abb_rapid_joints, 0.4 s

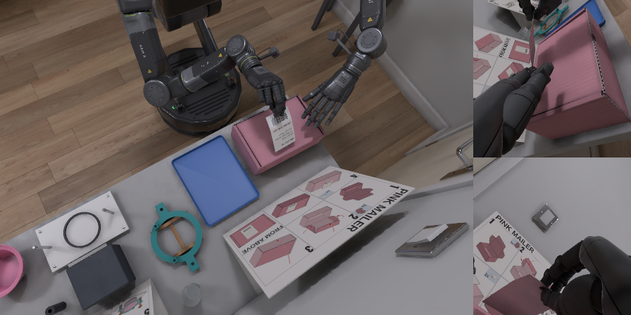R joints 55 11 -53 114 -41 -77 49, 606 -37 176, 87 -17 -47, 48 6 87, 0, tips 15 42 124, 23 52 125, 6 53 124, -10 43 56, -22 42 51. L joints 130 33 -136 77 -12 38 106, 626 139 92, 14 -14 -98, -30 94 -17, 30, tips 56 -104 75, 27 -143 97, 4 -153 102, -18 -145 97, -40 -123 85. Torso joints 165. Base. Camera 822 -371 851, -22 23 -95, 50 86 9
T_ROB_R: MoveAbsJ [54.8,10.8,-52.6,113.5,-41.4,-76.5,48.5], vmax, fine, tool0;
T_ROB_R: g_MoveTo 0.0;
T_ROB_R: Set_thumb [14.9,41.9,123.6];
T_ROB_R: Set_index [23.1,52.4,125.0];
T_ROB_R: Set_middle [5.6,52.7,124.2];
T_ROB_R: Set_ring [-10.2,43.2,56.0];
T_ROB_R: Set_little [-22.2,41.8,50.9];
T_ROB_L: MoveAbsJ [129.6,32.9,-136.4,77.3,-11.6,38.4,105.5], vmax, fine, tool0;
T_ROB_L: g_MoveTo 29.6;
T_ROB_L: Set_thumb [55.8,-103.7,74.8];
T_ROB_L: Set_index [27.1,-143.4,97.1];
T_ROB_L: Set_middle [4.5,-153.1,102.0];
T_ROB_L: Set_ring [-18.0,-145.0,97.4];
T_ROB_L: Set_little [-40.3,-122.7,85.3];
Set_torso [164.8];
Set_base [0.0,0.0,0.0];

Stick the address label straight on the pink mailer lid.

T_ROB_R: MoveAbsJ [53.1,9.1,-53.3,111.7,-45.9,-77.8,51.3], vmax, fine, tool0;
T_ROB_R: g_MoveTo 0.4;
T_ROB_R: Set_thumb [16.4,54.8,118.5];
T_ROB_R: Set_index [21.2,43.6,121.2];
T_ROB_R: Set_middle [5.3,46.1,120.7];
T_ROB_R: Set_ring [-10.6,42.6,55.7];
T_ROB_R: Set_little [-21.8,41.9,50.9];
T_ROB_L: g_MoveTo 30.0;
T_ROB_L: Set_thumb [56.0,-104.1,75.0];
T_ROB_L: Set_index [27.1,-143.5,96.9];
T_ROB_L: Set_little [-40.8,-123.5,84.6];
Set_base [0.1,-0.2,0.0];
